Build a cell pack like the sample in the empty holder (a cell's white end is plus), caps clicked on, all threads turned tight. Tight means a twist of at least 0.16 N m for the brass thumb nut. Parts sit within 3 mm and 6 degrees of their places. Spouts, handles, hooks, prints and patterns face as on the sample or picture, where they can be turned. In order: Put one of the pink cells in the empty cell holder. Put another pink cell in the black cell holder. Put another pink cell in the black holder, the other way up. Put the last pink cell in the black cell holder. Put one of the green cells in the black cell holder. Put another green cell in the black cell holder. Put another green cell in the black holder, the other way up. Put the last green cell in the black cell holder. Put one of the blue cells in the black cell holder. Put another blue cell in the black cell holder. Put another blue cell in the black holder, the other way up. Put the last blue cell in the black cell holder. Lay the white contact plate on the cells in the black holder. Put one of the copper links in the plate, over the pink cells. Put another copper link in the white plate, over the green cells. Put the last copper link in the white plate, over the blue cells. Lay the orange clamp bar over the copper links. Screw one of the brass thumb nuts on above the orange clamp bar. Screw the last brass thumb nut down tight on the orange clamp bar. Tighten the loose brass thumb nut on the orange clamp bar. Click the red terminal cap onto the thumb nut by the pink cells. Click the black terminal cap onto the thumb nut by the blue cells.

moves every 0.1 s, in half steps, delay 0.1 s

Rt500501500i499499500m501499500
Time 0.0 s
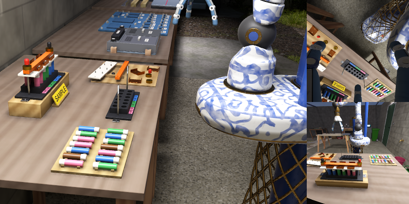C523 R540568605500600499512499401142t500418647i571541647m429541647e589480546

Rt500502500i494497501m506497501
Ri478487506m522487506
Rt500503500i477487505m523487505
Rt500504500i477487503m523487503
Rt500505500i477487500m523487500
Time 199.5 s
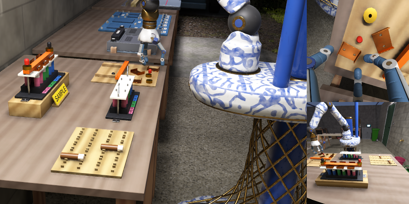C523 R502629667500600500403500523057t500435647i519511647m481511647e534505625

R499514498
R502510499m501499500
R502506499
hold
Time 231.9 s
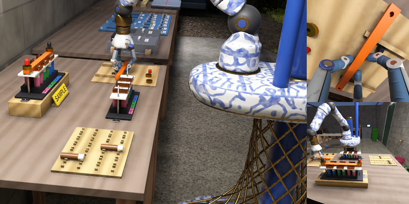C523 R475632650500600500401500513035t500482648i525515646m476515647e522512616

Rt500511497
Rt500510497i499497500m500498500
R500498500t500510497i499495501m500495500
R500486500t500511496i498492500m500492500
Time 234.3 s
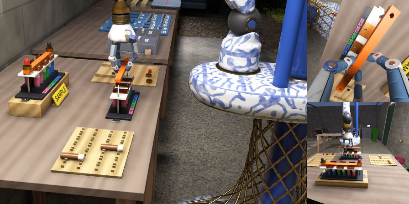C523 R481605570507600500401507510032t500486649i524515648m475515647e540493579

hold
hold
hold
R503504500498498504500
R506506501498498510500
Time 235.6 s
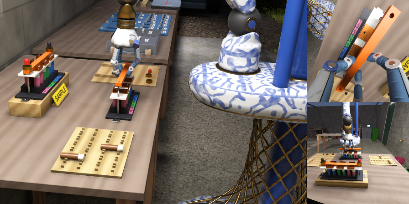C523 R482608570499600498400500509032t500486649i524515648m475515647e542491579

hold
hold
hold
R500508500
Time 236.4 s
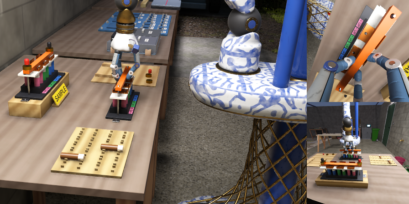C523 R482613570501600499400501508032t500486649i524515648m475515647e538494578

R500512500
R500506500501500502500
hold
R500500500
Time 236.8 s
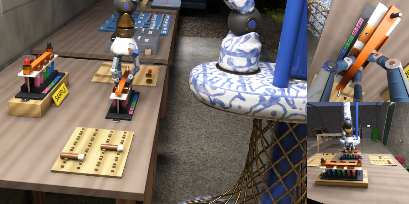C523 R482615570500600499400500508032t500485649i524515648m475515647e537494578

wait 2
Rt500494499i506503500m494503500
Rt500495499i505503500m495503500
Rt500495499i505503500m495503500
Rt500495500i505503500m496503500
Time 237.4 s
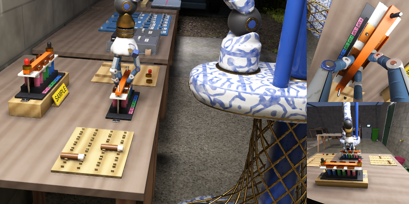C523 R481615570500600499400500508040t500482647i528517648m471517647e537494578

Rt500495501i501501500m498501500
Rt500496503m499500500
Rt500502502i498499500m501499500
Rt500505501i499499500
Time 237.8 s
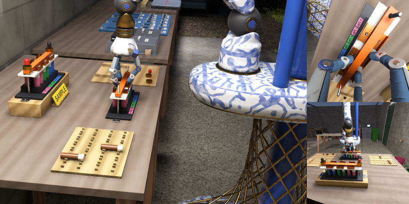C523 R481615570500600499400500508044t500481648i530519648m470518647e537494578

Rt500505501
Rt500502500
R500500500t500499500
Rt500497499
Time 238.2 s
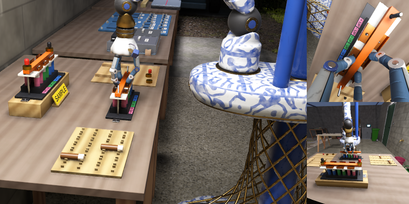C523 R482615570500600499400500508040t500485649i529518648m470517647e537494578

R500498500t500491498i491494499m509495500
R500490500t500487498i496497499m504498500
R501480502t500481499i503501499m497501500
R505460509500492500500t500481499m494503500
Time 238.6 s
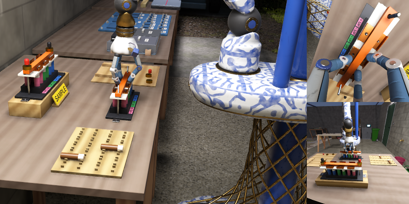C523 R482613570500600499400500508044t500471647i526516647m474515647e539493578

R509442521500482500500t500491500
R520442550500466497500t500499500
R533454582500454497500
R542474605502446499500t500502500i501500500
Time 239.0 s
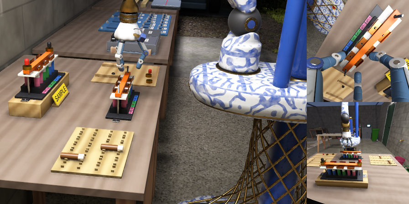C523 R486602580500600499401500485056t500463646i531518647m469518647e548488585

R549494620502440499500
R547516619502440499500
R544534611502442499500
R541558598502444499500
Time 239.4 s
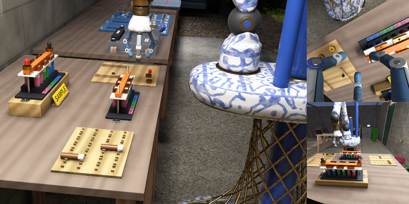C523 R494603602500600499414500449056t500464646i531518647m469518647e553486592

R537578586502444499500
R529582574502450499500
R525574562503456500500
R519554546501466502500e467524535
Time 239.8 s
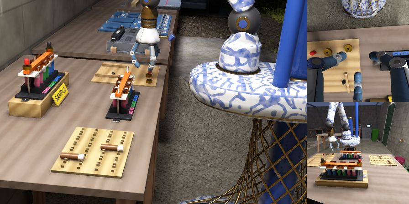C523 R502621621500600500443500418056t500464646i531518647m469518647e544491604

R514536530500478500500
R507518515502490499500
hold
R500500500501500502500
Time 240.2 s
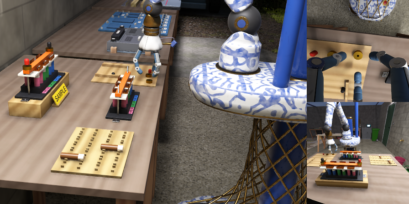C523 R504626625500600500452500413056t500464646i531518647m469518647e541493607

hold
R500500500
R500502500t500502500i497499500m503498500
R500516497t500505500i496497500m505497500
R500528497i496497500m505497500
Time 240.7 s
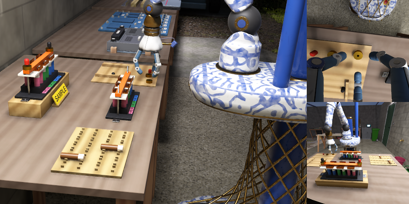C523 R504626625500600500452500413055t500464646i531518647m470517647e541493608

R499532498t500505500i496497500m505497500
R500528500t500504500i495498500m505497500
R500520500t500504500i495498500m505497500
R500514500t500504500i495498500m505497500
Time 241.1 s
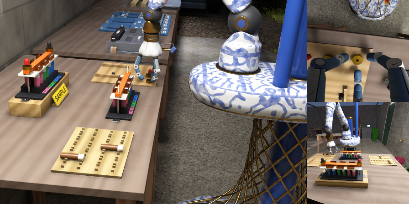C523 R504633625500600500451500413040t500471646i525514647m477513647e535497610

Rt500504500i496497500m505497499
R500504500t500504500i496497500m505497499
Rt500504500i496497500m505497500
Rt500504500i496498500m504498500
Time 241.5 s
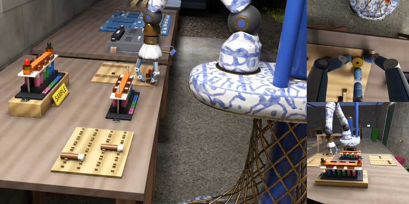C523 R504634625500600500451500413030t500476646i520512647m482510646e535498610

Rt500504500i495498500m504498500
Rt500505500i496498500m505497500
Rt500501499i499499499m502499499
Rt500505497i493496496m508495495
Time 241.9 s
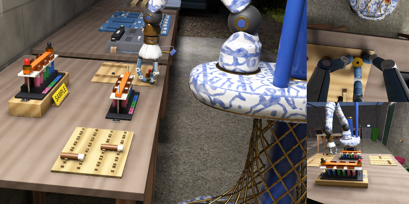C523 R504634625500600500451500413022t500479647i517510647m485509648e535498610

Rt500510495i486492492m513492492
Rt500513494i483491491m516491490
R500496500t500512495m515492491
R500484500i485491492
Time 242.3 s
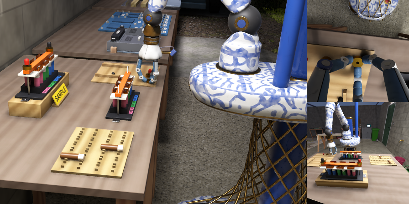C523 R504634625500600500451500413019t500481646i516509646m486507646e535498610

R499470498500496500500
R495456491500482500500
R489446480500464500500
R480440470499440498500
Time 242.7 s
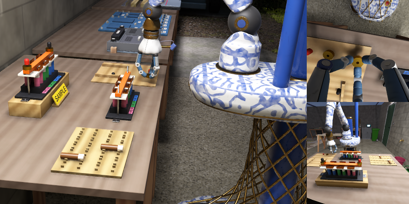C523 R502626623499600500464500407019t500481646i516509646m487507646e541493607

R473438460499418498500
R469438456500408500500
R469438453500404500500
R470440450500404500500
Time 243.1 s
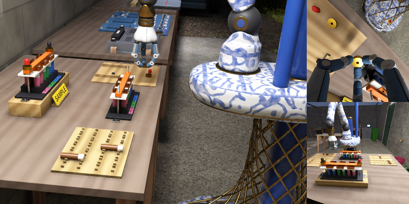C523 R497612614500600500528500404019t500481646i516509646m487507646e549488604

R467444450499402498500
R463456445499402498500
R461474439500404500500
R462494441500412500500m516493492
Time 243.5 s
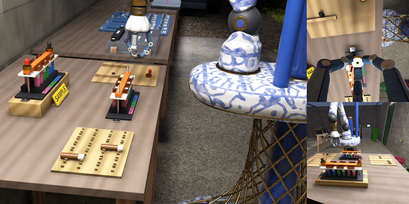C523 R490603604500600500580500439019t500481646i516509646m487507646e552487603

R466510445499424498500
R475518463497448500500e469514500
R488518482498472501500e480508498
R497510493500488503500
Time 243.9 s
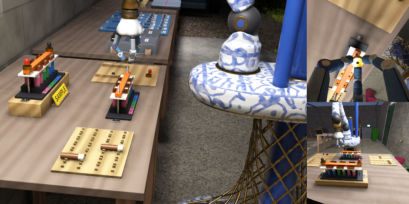C523 R484605593500600500599500486019t500481646i516509646m487508646e545490603

hold
R500500500500500500500
R500500500
hold
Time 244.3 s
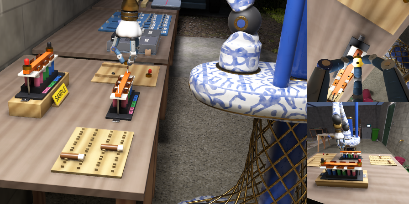C523 R484606593500600500599500487019t500481646i516509646m487508646e544490603

R501504502
R501506502
R501506502
R502506499
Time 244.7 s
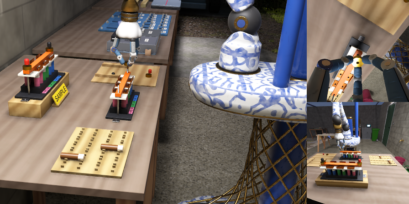C523 R484607593500600500599500487019t500481646i516509646m487508646e544491603

R502506496
R502506496
R502504499
R500504500
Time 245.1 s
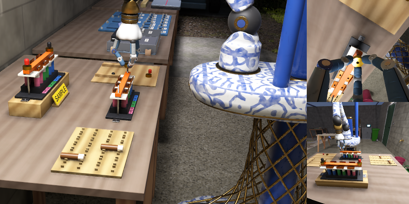C523 R484608593500600500599500487019t500481646i516509646m487507646e543491603

hold
hold
hold
R500508500m515494492
R500518500
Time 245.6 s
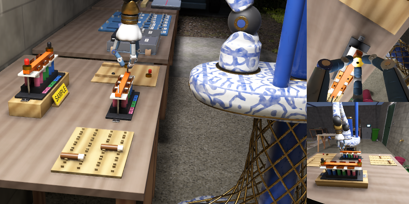C523 R484609593500600500599500487019t500481646i516509646m487507646e543491603

R500518500t500510496i486492493m514495493
R501512502m513494493
R503508500
R500506500500508500500
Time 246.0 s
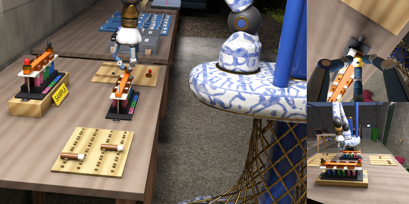C523 R484612593500600500599500487020t500481646i517509646m487508646e541493604

R500504500500544500500
R501500502500584500500
R501500502500604500500
R501500504500610500500
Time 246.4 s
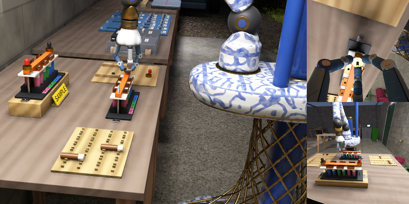C523 R484613593500600500585500448020t500480646i516508646m487508646e540492600

R503500503500608500500
R503500503500608500500
R503500503500608500500
R503500503500608500500
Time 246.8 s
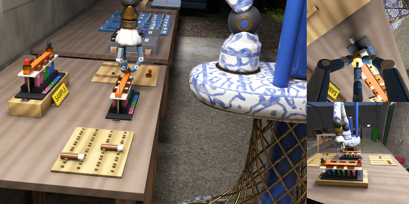C523 R483613593500600500522500402020t500481646i515509646m486508646e540492595

R504500502500610500500
R504498502500610500500
R504498502500608500500
R504500502500608500500
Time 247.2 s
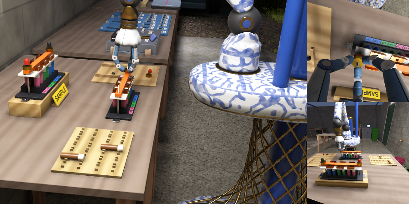C523 R483613593500600500452500412020t500481646i515510646m486508646e540492591

R504500502500608500500
R503498500500608500500
R503498500500610500500
R503498500500610500500
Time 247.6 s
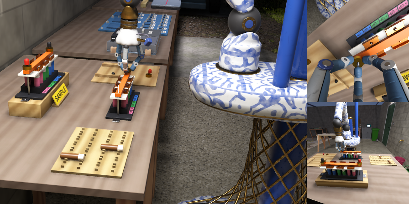C523 R483613594500600500402500482020t500482646i516510646m486509646e539492585

R503498500498610501500
R503498500500608503500e501504466
R502498499501608502500
R502498499500606500500
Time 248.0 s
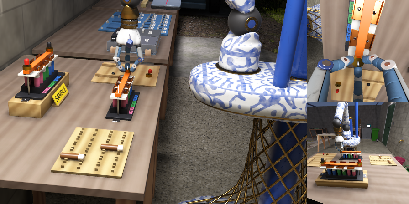C523 R484613594500600500420500559020t500482646i516510646m487509646e539493579

R500498500498608501500
R500498500500608503500
R500498500501608502500
R500498500500606500500
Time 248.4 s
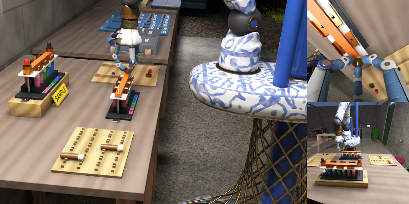C523 R484614593500600500488500599020t500481646i516509646m486508646e539495572

R498496501500606503500t500508496m514495493
R498496501500610503500
R498496501501608502500
R498496501501608502500
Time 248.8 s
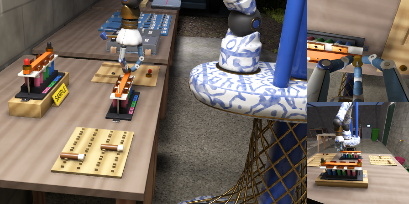C523 R484614593500600500554500584020t500481646i516509646m486508646e538496567

R500496503500606503500
R498496504500608503500
R498496504501610502500
R498496504501600502500
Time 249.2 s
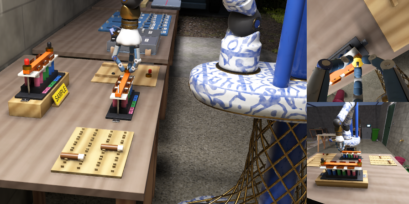C523 R484614593500600500600500509020t500480646i516509646m486509646e537501557

R499496506500564500500
R499496506500524500500
hold
hold
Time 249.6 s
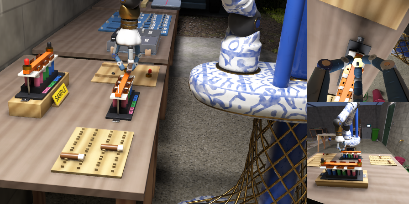C523 R484614593500600500595500470020t500481646i516509646m486509647e537503554

R501500502500500500500
hold
hold
R500498503
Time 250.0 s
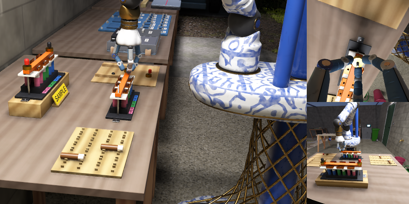C523 R484614593500600500595500470020t500481646i516509646m486509646e537503554

R500500500500500500500
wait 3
R501498502t500508497i487493493m513494494
R500496503t500504499i493497497m506497497
R499494506500498500500t500500499i500500501m500501500
Rt500499500i501500500m499501500
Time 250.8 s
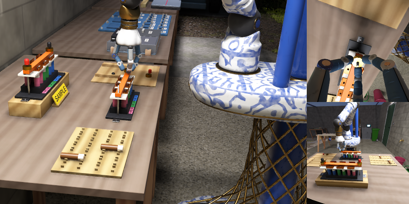C523 R484614593500600500595500470021t500480646i516510647m486509647e537503554

Rt500498500i502500500
R501496502500490500500t500498500i502501499m500500499
R500496500502472499500t500496500i503502500m499501499
R501498502502440499500t500491500i508505500m491506499
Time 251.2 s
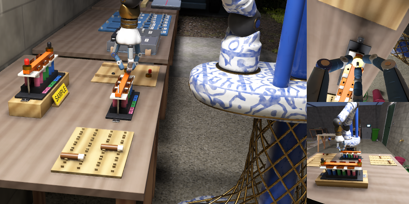C523 R484613593500600500597500475026t500478646i518511647m483510647e537502555

R500500500500410500500t500493500m489506499
R500500500499394498500m492504500
R500500500500390497500t500499501m497501501
R500500500502392499500
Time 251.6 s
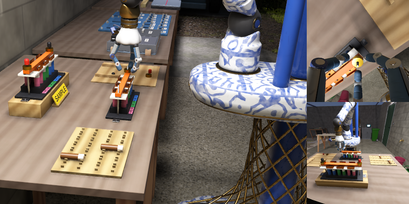C523 R484613593500600500591500541044t500471646i525515647m474516646e538498563

R500498500500394500500m501499500
R500498500499392498500
R500500500500394497500
R500500500502392499500
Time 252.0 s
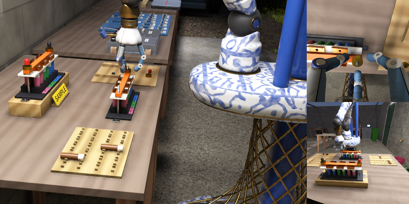C523 R484613593500600500543500590044t500470647i526515647m474515647e539495569

R502500499500394500500
R501500502499394498500
R500500500500392497500e499496524
R500500500500390497500
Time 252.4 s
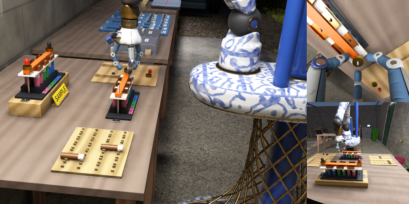C523 R484613593500600500456500590044t500470647i526515647m474515647e539493577

R502500499499392498500
R500500500499392498500
R500500500500394500500
R500500500500392500500
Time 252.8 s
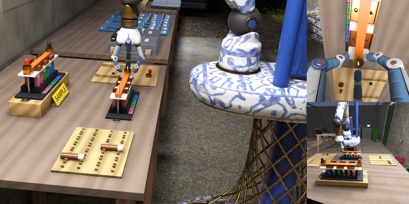C523 R484613593500600500404500529044t500470647i526515647m474515647e540492583

R500500500500394497500
R500500500500392497500
R500500500502392499500
R500500500500394500500
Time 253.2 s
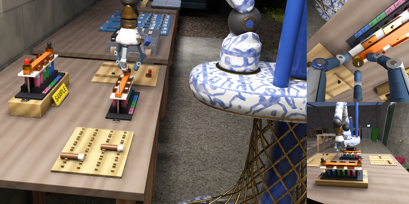C523 R484613593500600500408500460044t500470647i526515647m474515647e540492588

R502500499499394498500e501500517
R500500500499392498500
R500500500500392500500
R501500502500392500500
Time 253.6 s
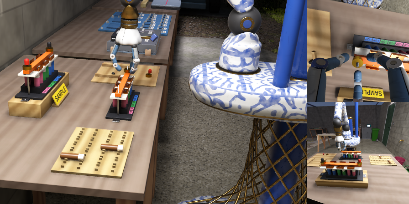C523 R484613593500600500474500404044t500470647i526515647m474515647e540492593

R500500500502392499500
R500500500502392499500
R502500499500394500500
R502500499499392498500
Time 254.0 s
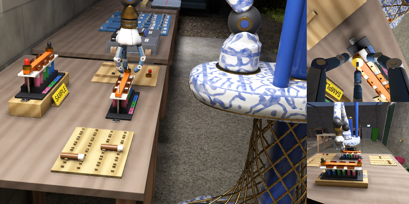C523 R484613593500600500552500415044t500470647i526515647m474515647e540492599

R500500500499392498500
R500500500500394500500
R500498500500400500500
R500500500500438500500
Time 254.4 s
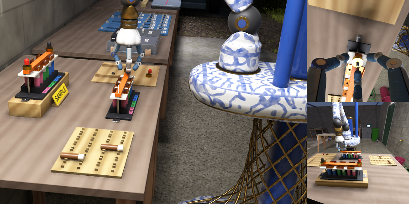C523 R484613593500600500597500477044t500470647i526515647m474515647e540493605

R500500500500478500500
hold
hold
R500502500t500504500i497498500m502499500
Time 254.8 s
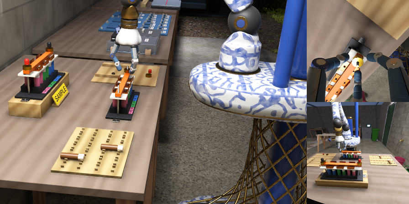C523 R484613593500600500600500496044t500470647i526515647m474515647e540493605

Rt500506500i495497500m504498500
R500502500500502500500t500506500m504498500
R500502500t500506500i495497500m504498500
R500502500500502500500t500506500i495497500m504497500
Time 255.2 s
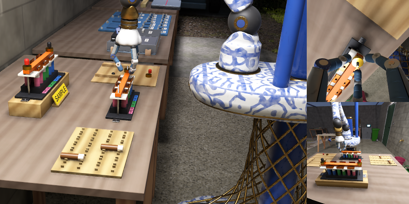C523 R484613593500600500600500495034t500477647i521513647m478513647e540493605

R500500500500508500500t500506500i495497500m504497500
R500498500500544500500i495497500m504497500
R501498502498584501500t500500499i495497500m505498500
R501500502500604500500i499499499m505498500
